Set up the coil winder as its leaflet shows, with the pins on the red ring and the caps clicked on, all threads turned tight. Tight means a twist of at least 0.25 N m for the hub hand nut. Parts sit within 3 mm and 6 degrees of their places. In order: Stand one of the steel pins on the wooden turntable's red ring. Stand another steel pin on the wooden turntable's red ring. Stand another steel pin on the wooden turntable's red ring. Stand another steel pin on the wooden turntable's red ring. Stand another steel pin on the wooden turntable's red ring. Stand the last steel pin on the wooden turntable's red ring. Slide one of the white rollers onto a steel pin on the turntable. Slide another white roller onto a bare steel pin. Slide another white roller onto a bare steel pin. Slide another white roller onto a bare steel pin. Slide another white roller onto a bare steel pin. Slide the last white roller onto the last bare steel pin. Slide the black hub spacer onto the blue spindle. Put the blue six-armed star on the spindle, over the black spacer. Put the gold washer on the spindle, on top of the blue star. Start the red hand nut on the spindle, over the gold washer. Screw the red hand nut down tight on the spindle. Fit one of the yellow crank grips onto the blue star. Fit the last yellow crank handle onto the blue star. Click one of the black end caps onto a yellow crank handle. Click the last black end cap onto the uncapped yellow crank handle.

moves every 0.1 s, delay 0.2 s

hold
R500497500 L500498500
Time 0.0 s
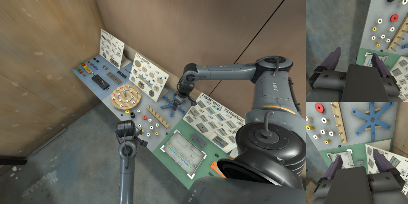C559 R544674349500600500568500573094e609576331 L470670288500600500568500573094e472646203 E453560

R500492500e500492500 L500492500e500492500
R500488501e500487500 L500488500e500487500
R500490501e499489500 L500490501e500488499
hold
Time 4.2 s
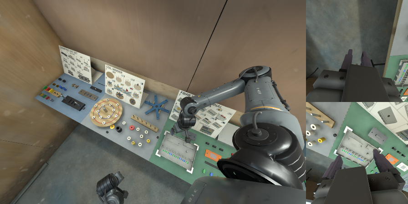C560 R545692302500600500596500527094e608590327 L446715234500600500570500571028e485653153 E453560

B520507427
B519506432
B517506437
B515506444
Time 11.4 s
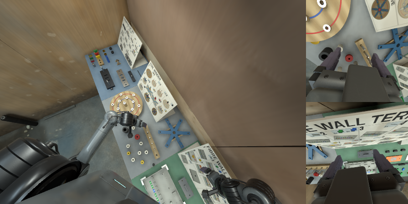C568 R582687212500600500552500415094e623586158 L477709293524597507595478478094e415647227 E529568

L478495507502487488500
L478495507502487488500
L478495507502487488500
L478495507502487488500
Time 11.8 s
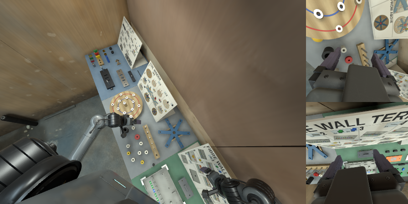C568 R582687212500600500552500415094e623586158 L467706296539591516592461496094e405642218 E529568

L477495508503486489500
L477495507502486489500
L477494507502487488500
L477494508502487488500
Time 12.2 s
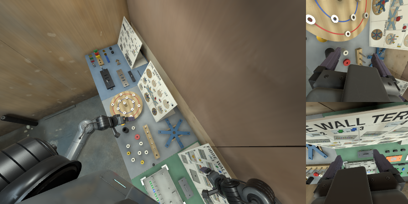C568 R582687212500600500552500415094e623586158 L457704299549582528583446513094e403637208 E529568

L477495508502486488500
L477495507502486488500
L477495507502487489500
L476497508502487489500
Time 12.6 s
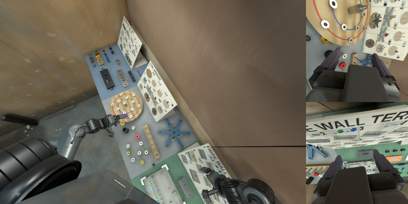C568 R582687212500600500552500415094e623586158 L447702302557571542567431527094e404634202 E529568

L476504508503487488500
L477518507502487489500
L481531506502489491500
L487541505501492493500
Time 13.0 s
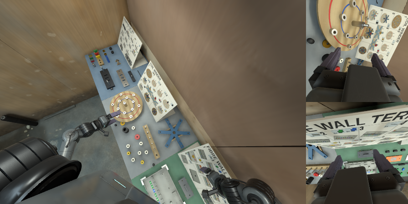C568 R582687212500600500552500415094e623586158 L436702306559559555548420536094e406633199 E529568

L492542503501495496500
L496532501
L498519500500499500500
L499509500
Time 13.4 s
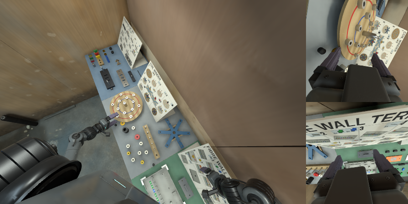C568 R582687212500600500552500415094e623586158 L431719307558553563536415539094e408638205 E529568

hold
hold
hold
hold
L505505505
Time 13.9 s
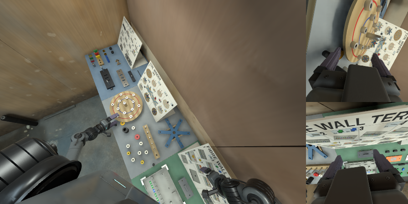C568 R582687212500600500552500415094e623586158 L431723307557553563536415539094e408639208 E529568

L511511510
L514513513
L514512512500501500500
L516508502500506500500
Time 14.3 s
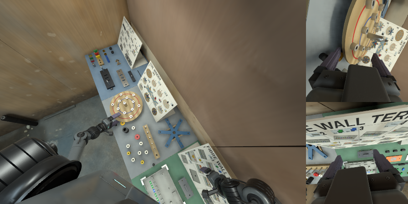C568 R582687212500600500552500415094e623586158 L434726310557553563536415539094e409641211 E529568

L518503492500511500500
L515501489499511500500
L510499490499508500500
L499494490
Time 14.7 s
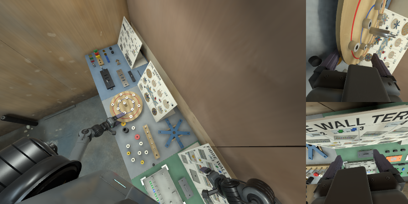C568 R582687212500600500552500415094e623586158 L441729310564553556540415535094e409642216 E529568

L488489489500500500500
L482486489500498500500
L484487491
L491493495500499500500
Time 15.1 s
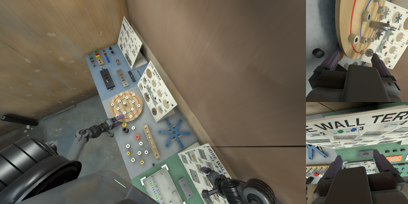C568 R582687212500600500552500415094e623586158 L439725305566553553541415534094e406641214 E529568

hold
hold
hold
L500490500
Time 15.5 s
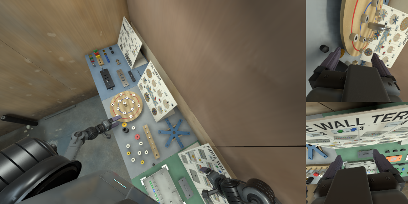C568 R582687212500600500552500415094e623586158 L436723304565553554541415534094e404638210 E529568

L504481499499500501460
L515484496495500506460
L526491494491500511460
L532495492490500513460
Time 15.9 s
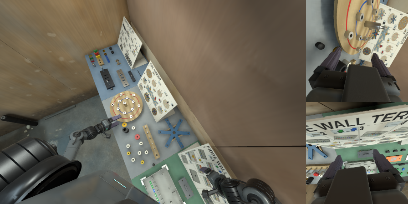C568 R582688212500600500552500415094e623586158 L437718303564556553543417536094e405637207 E529568

L533498491489500513460
L533501491488500514465
L533502492489500514500
L532503492489500514500
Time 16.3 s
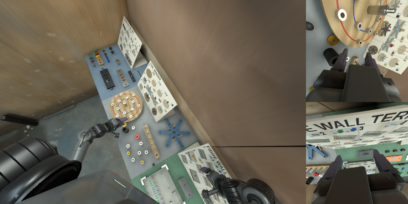C568 R582687212500600500552500415094e623586158 L451716300551575542557433548054e412637200 E529568

L532503491489500514500
L532503491489500514500
L532503491488500514500
L532502491488500514500
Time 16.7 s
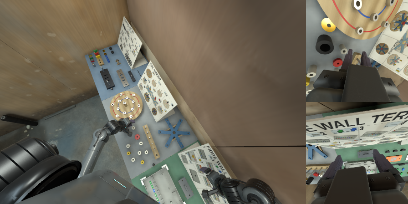C568 R582687212500600500552500415094e623586158 L465717296533590529569456557028e422639200 E529568

L532502490488500514500
L531502489489500513500
L528501491490500513500
L521501493492500510500
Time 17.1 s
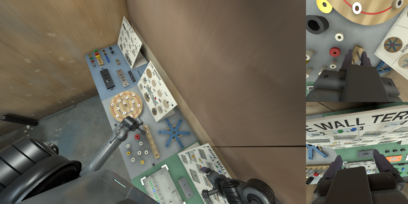C568 R582687212500600500552500415094e623586158 L480718292514598511576482563028e421644211 E529568

L515500496494500507500
hold
L502500500499500501500
hold
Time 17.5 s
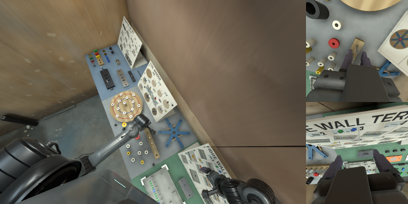C568 R582687212500600500552500415094e623586158 L488718289500600501577499564028e422649228 E529568

L501500500
L501501500
L501507500
L501514501
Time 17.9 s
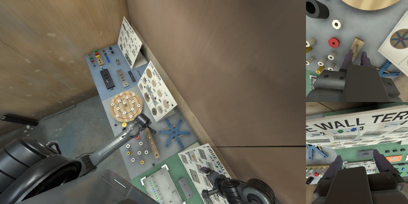C568 R582687212500600500552500415094e623586158 L488719289500600500577500564028e422649229 E529568

L502522501
L501527500
L500523499
L500515500
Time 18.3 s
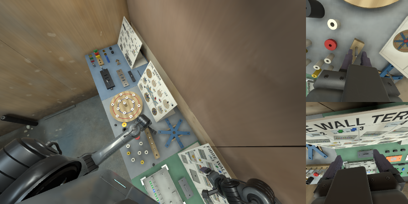C568 R582687212500600500552500415094e623586158 L489726289500600500577500564028e424649230 E529568

L500507500
L500502500
hold
L500500500500500500472
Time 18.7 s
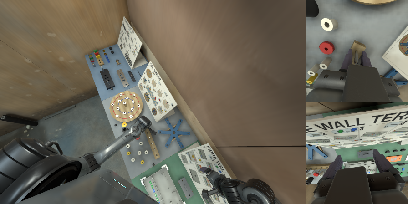C568 R582687212500600500552500415094e623586158 L489732289500600500577500564028e426649230 E529568

hold
hold
hold
hold
hold
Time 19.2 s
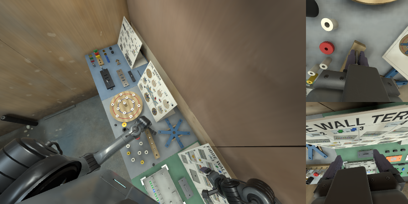C568 R582687212500600500552500415094e623586158 L489732289500600500577500564010e426649230 E529568

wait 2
L500490501
L500478501
L497465503
L493458508
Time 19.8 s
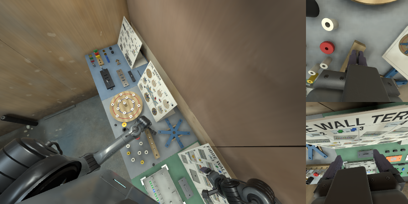C568 R582687212500600500552500415094e623586158 L489730289500600500577500564009e426649230 E529568

L484464520
L476475532
L471483538
L469487539
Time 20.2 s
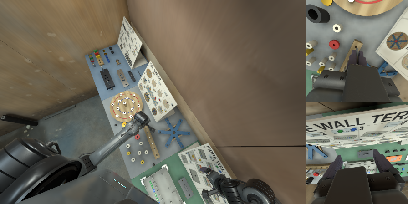C568 R582687212500600500552500415094e623586158 L485714294500600501577500564009e423649229 E529568

L469488540
L469488541
L469488541
L468489540
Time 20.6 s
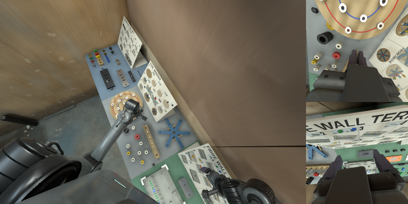C568 R582687212500600500552500415094e623586158 L472708311500600500577500564009e430650231 E529568

L468491540
L468494541
L469498541
L469504540
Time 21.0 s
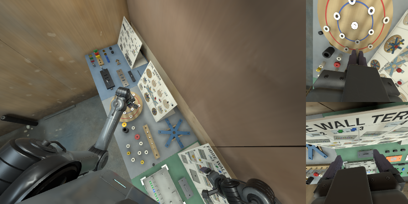C568 R582687212500600500552500415094e623586158 L458703329500600500577500564009e435651241 E529568

L469511540
L470516538
L472521536
L474524533
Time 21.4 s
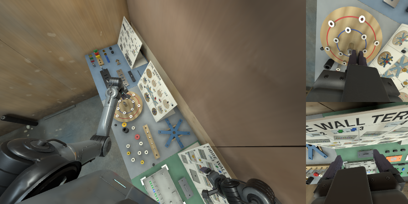C568 R582687212500600500552500415094e623586158 L444705346500600500577500564009e437649256 E529568

L481520525
L487514516
L494507507
L498502502
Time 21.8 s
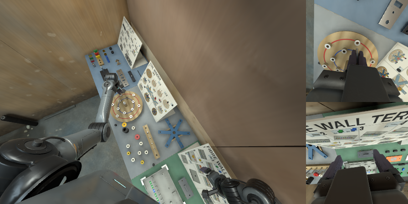C568 R582687212500600500552500415094e623586158 L433714361500600500577500564009e435645271 E529568

hold
hold
hold
hold
L499500499
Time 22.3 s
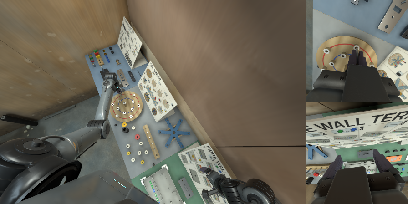C568 R582687212500600500552500415094e623586158 L432716362500600500577500564009e434644273 E529568

L499501499
L499506499
L500510500e496498503
L500512500
L500512500
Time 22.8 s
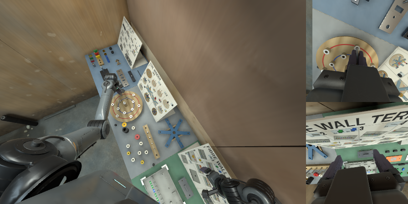C568 R582687212500600500552500415094e623586158 L431718362500600500577500564009e434644273 E529568

L500507500
L500502500
hold
hold
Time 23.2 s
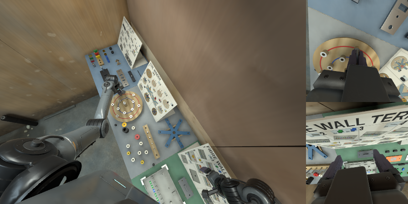C568 R582688212500600500552500415094e623586158 L431722362500600500577500564009e433644274 E529568

L500500500500500500519
hold
hold
hold
hold
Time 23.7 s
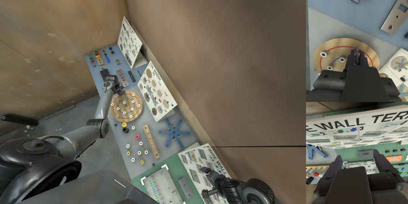C568 R582688212500600500552500415094e623586158 L431722362500600500577500564023e433644274 E529568

hold
L500495500
L500486500
L500473499
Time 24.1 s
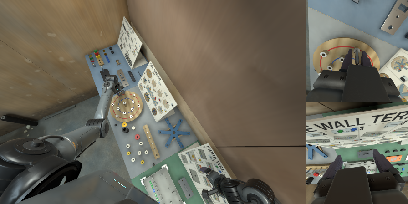C568 R582688212500600500552500415094e623586158 L431722362500600500577500564028e433644274 E529568

L501461499
L507461491
L517473478
L525489466
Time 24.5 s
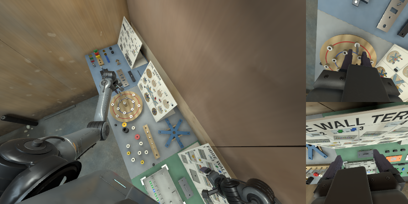C568 R582688212500600500552500415094e623586158 L432708362500600501577499564028e434645272 E529568

L529502461
L530509460
L531510459
L531510459
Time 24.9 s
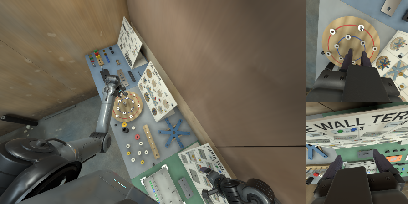C568 R582688212500600500552500415094e623586158 L443705347500600501577500564028e436649258 E529568

L530510460
L530509460
L530508460
L530508459
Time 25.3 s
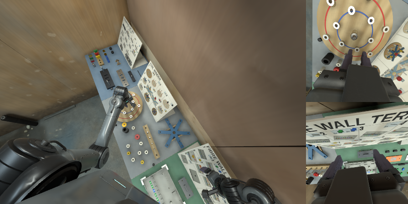C568 R582688212500600500552500415094e623586159 L456709329500600501577500564028e435651242 E529568

L529509460
L529509460
L530508460
L530508459
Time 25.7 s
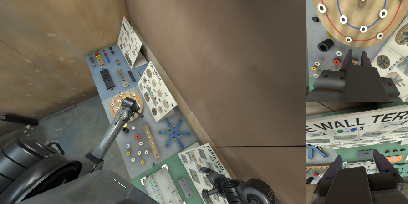C568 R582688212500600500552500415094e623586159 L469713311500600500577500564028e430650231 E529568

L530508460
L530508461
L529508461
L524507466
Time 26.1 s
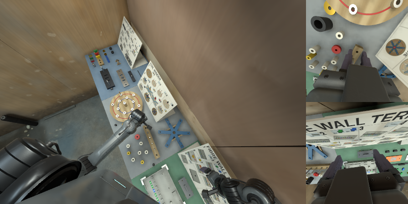C568 R582688212500600500552500415094e623586158 L483716293500600501577500564028e423649227 E529568

L517504476
L511502486
hold
hold
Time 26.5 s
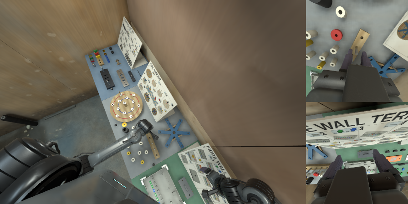C568 R582688212500600500552500415094e623586158 L492719280500600501577500564028e419648230 E529568

hold
hold
L501507500
L501515500
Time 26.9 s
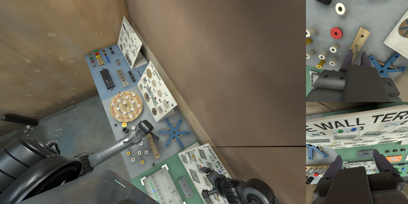C568 R582688212500600500552500415094e623586158 L493719280500600500577500564028e419648230 E529568

L501522499e505501498
L500526499e506501499
L500523500e506501499
L500515500e505501499
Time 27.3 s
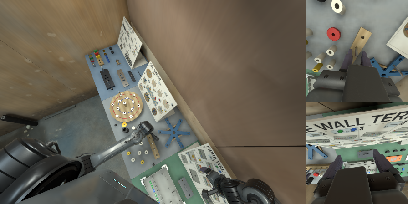C568 R582688212500600500552500415094e623586158 L493726279500600500577500564028e421649229 E529568

L500507500e502500499
L500502500
hold
L500500500500500500472
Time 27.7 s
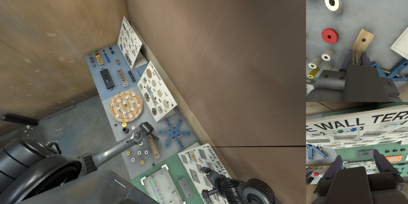C568 R582688212500600500552500415094e623586158 L493732279500600500577500564028e423649229 E529568

hold
hold
hold
hold
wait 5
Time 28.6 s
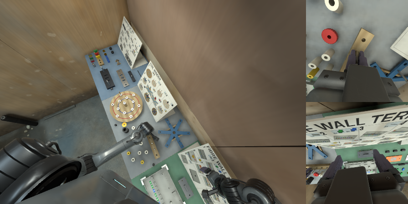C568 R582688212500600500552500415094e623586158 L493732279500600500577500564010e424649229 E529568

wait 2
L500490500
L500478500
L498465504
L496458510
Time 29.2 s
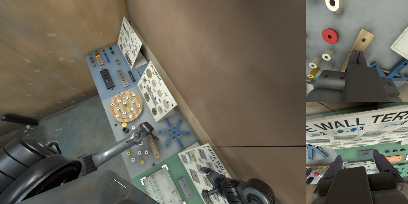C568 R582688212500600500552500415094e623586158 L493730279500600500577500564009e423649229 E529568

L490468526
L484486541
L481497548
L481501550
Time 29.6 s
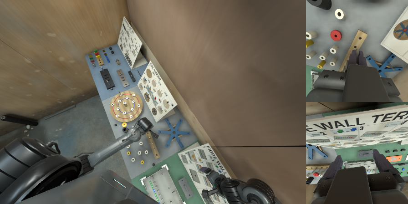C568 R582688212500600500552500415094e623586158 L491715285500600501577500564009e420648230 E529568

L480502550
L480502550
L480502549
L480502549
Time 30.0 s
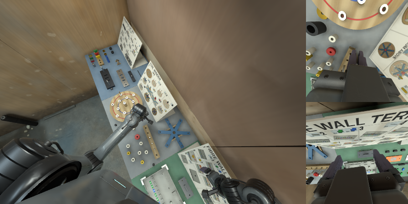C568 R582688212500600500552500415094e623586158 L482715306500600500577500564009e430650233 E529568

L480502550
L480501550
L480500549
L480500549
